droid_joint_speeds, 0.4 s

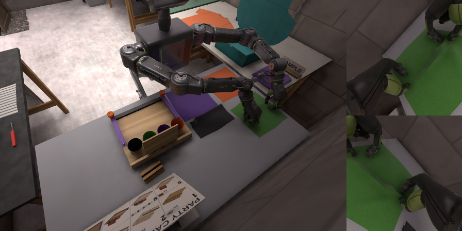R joints 90 -18 -91 45 60 -66 54, 590 188 14, 1 -1 -100, 97 25 0, 17, tips 16 36 122, 23 66 124, 6 70 124, -10 41 57, -21 41 51. L joints 83 62 -80 84 81 -56 9, 584 367 15, -1 -1 -100, -97 23 0, 24, tips 15 -33 124, 24 -67 125, 6 -76 125, -10 -40 66, -21 -39 59. Torso joints 239. Base. Camera 758 -413 725, -47 31 -83, 53 85 1

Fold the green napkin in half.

[0.00, -0.01, 0.00, -0.02, 0.00, 0.00, -0.01, 0.90, 0.001, 0.006, -0.001, 0.000, -0.010, 0.000, 0.000, -0.005, 0.000, 0.000, 0.003, -0.003, -0.001, 0.002, -0.002, 0.00, 0.00, 0.00, 0.00, 0.00, 0.00, 0.00, 0.83, 0.000, 0.011, 0.000, 0.000, -0.002, 0.000, 0.000, 0.016, 0.001, 0.000, 0.000, 0.000, 0.000, 0.000, 0.000, 0.000, 0.000, 0.000, 0.000]
